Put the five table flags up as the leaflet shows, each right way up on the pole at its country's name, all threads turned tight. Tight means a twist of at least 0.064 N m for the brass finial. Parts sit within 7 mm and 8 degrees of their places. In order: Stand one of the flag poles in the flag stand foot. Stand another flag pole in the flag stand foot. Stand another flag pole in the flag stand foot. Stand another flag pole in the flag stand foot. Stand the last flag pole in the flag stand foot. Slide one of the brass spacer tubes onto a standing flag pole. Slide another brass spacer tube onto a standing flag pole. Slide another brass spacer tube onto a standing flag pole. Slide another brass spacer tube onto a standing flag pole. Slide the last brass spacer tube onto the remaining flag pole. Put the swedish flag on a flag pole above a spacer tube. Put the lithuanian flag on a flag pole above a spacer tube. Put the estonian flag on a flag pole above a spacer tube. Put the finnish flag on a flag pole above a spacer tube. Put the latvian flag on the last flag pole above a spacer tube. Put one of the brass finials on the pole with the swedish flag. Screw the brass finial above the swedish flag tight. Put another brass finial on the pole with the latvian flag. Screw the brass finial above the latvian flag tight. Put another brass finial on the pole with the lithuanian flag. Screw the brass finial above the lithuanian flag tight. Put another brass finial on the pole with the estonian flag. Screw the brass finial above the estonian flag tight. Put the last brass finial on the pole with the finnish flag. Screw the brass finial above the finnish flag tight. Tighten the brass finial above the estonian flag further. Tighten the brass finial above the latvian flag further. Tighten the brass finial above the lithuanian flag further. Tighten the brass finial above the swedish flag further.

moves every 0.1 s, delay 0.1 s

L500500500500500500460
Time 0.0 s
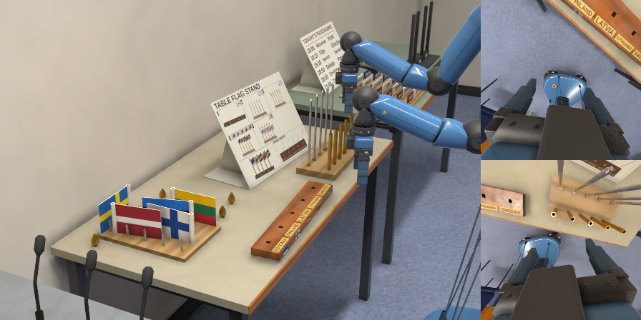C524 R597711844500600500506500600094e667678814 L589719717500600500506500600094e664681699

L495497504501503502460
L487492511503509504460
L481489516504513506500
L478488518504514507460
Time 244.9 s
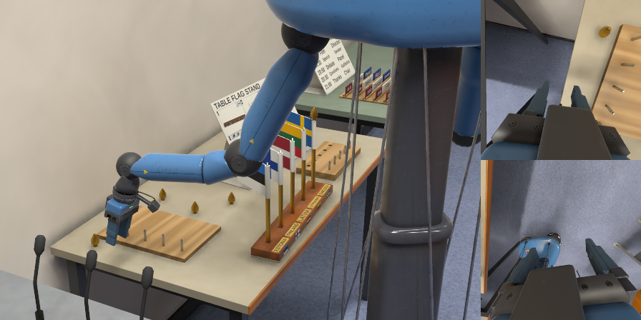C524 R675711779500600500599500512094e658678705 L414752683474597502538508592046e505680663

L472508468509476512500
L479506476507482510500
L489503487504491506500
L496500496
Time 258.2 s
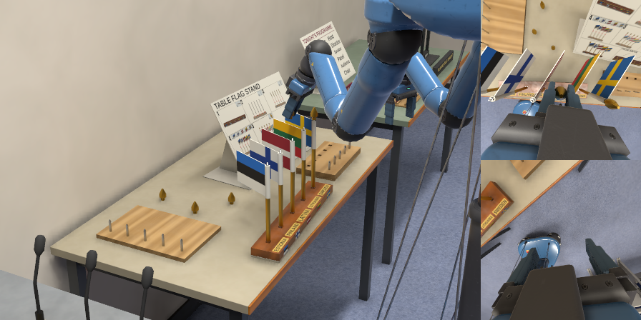C524 R635711811500600500577500563094e660678739 L541693773465591521551500586023e576668690

B474480537
B478484530
B483488524
B489492516
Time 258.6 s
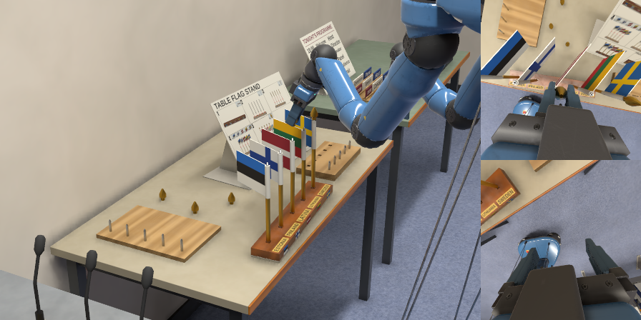C524 R632711806500600500570500571094e664678737 L542693758463591517542500591023e587668679

B495496508
hold
hold
hold
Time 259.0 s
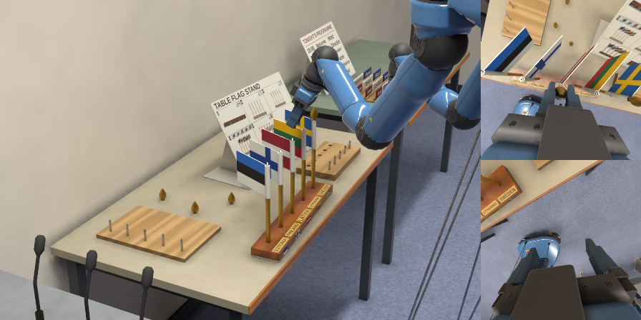C524 R631711805500600500569500573094e665678737 L542693755463591516540500592023e590668676

hold
hold
hold
hold
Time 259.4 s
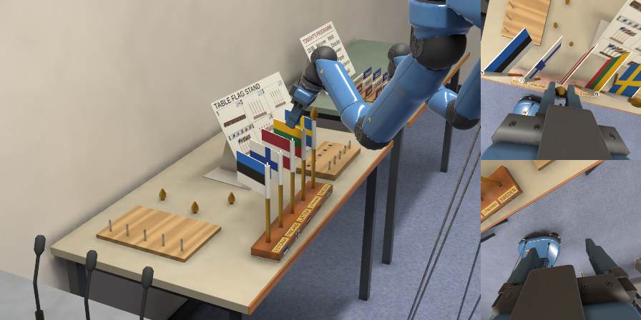C524 R631711805500600500569500573094e665678737 L542693755463591516540500592023e589668676

hold
hold
L499506501
L499511502500501500500
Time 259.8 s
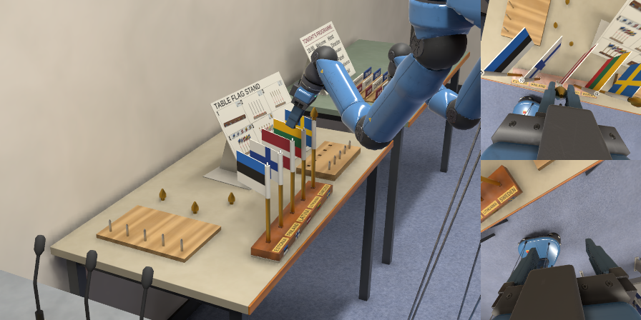C524 R631711805500600500569500573094e665678737 L542693756463591516540500592023e590668676

L499512502500502501500
L499509502
L500505501
hold
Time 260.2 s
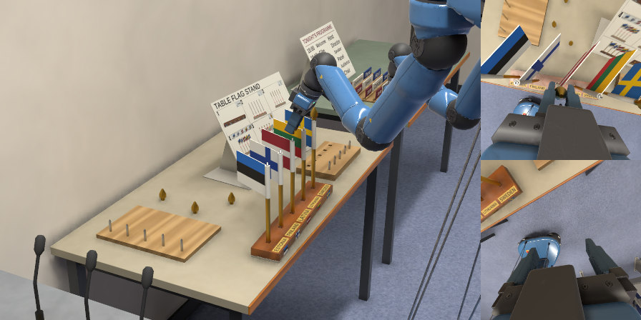C524 R631711805500600500569500573094e665678737 L541698756462591516542501591023e590668675

L500500500
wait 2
L501501500
L501503500
L501505500
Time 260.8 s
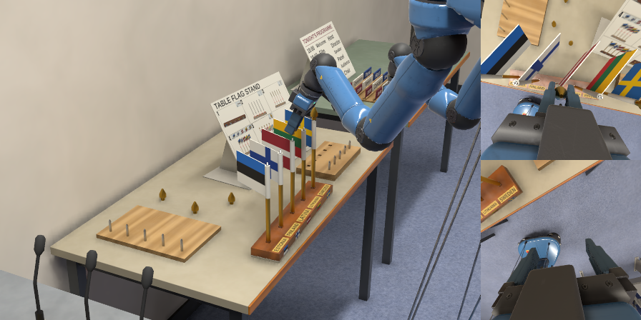C524 R631711805500600500569500573094e665678737 L541699757462591516542501591023e590668675

L501507500
L501509499
L500509499
L500505500
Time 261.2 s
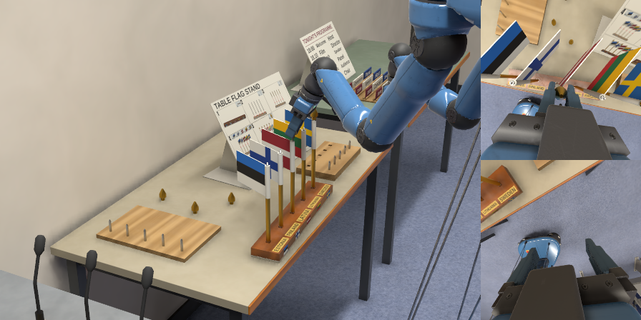C524 R631711805500600500569500573094e665678737 L541702757462591516542501591023e590669674

L500501500
hold
hold
L500501501499513499500
L500501502499527499500
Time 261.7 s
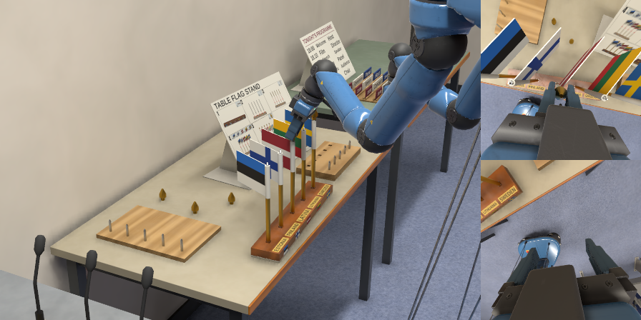C524 R631711805500600500569500573094e665678737 L541703756462591516542501591023e590669674

L500501501500531499500
L501501500500531499500
L501501500500532499500
L501501500500532499500
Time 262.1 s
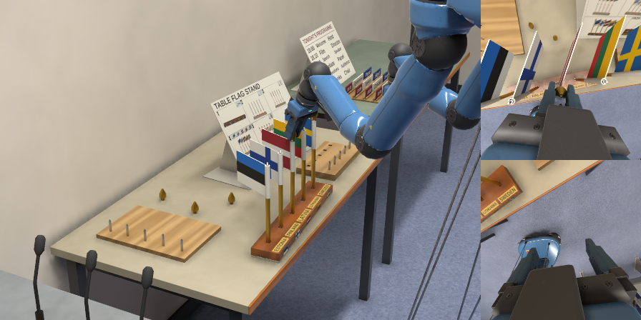C524 R631711805500600500569500573094e665678737 L542703757474592530576500565023e588672669

L501501501499531499500
L501501501499531500500
L501501500500531500500
L501501499500531499500
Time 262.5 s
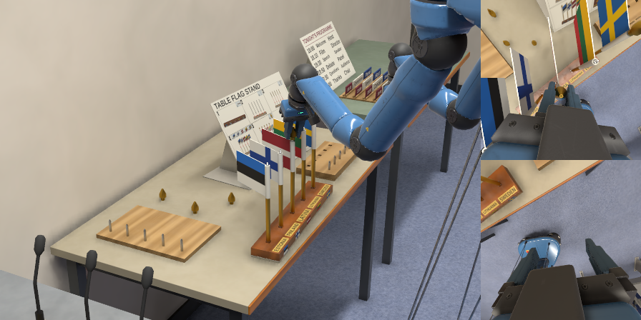C524 R631711805500600500569500573094e665678737 L543703758492592539597499522023e584671668

L501501499500531499500
L501501499500531500500
L501501499500531500500
L501501500500529500500
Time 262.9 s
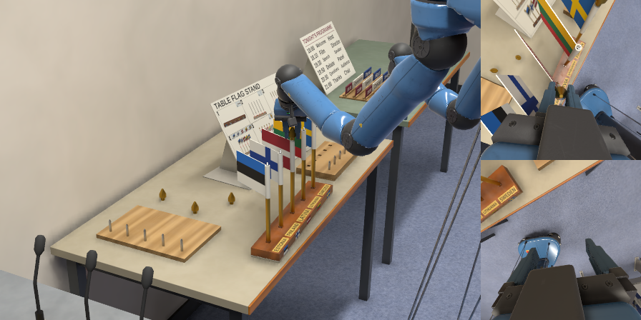C524 R631711805500600500569500573094e665678737 L543703757512591539597498475023e579668670

L500501500500518500500
L500501500500506500500
hold
hold
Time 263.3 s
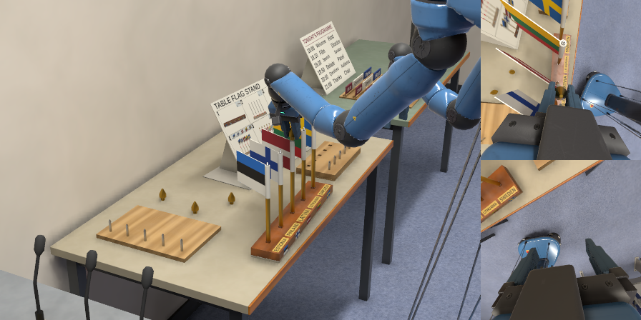C524 R631711805500600500569500573094e665678737 L543703757523591534586497449023e575664673

L500501500500500500522
hold
hold
hold
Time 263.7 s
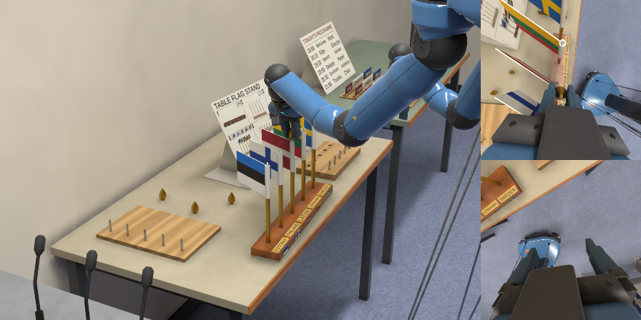C524 R631711805500600500569500573094e665678737 L544703757523591534586497449023e575664673

hold
L500499500
L500499500497489502500
L499499499493471504500
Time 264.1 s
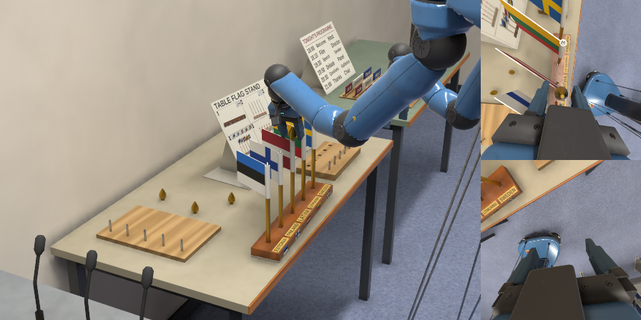C524 R631711805500600500569500573094e665678737 L543703757523591534586497449045e575664673

L499500499491458504500
L498500499490454503500
L498500499489454501500
L498500499489454499500
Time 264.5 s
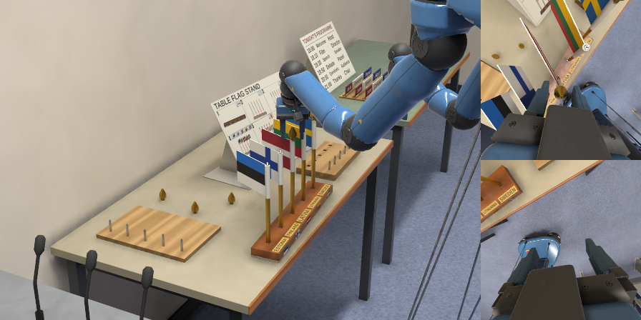C524 R631711805500600500569500573094e665678737 L543704757501596528600499502045e581667673

L499501499490454497500
L500501498491454495500
L500501498492454494500
L501500498493454493500
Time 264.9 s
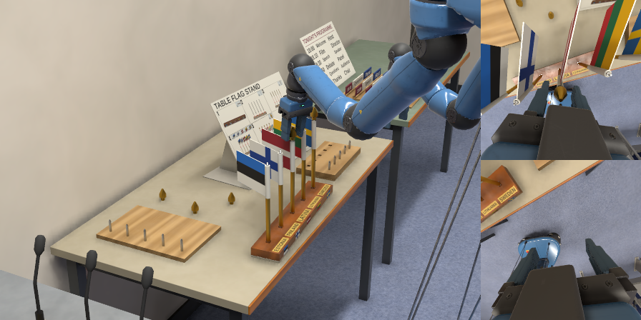C524 R631711805500600500569500573094e665678737 L542704756491599509575500567045e581661680

L501500498495454493500
L501500499497454494500
L501500499499454496500
L500500499500453499500
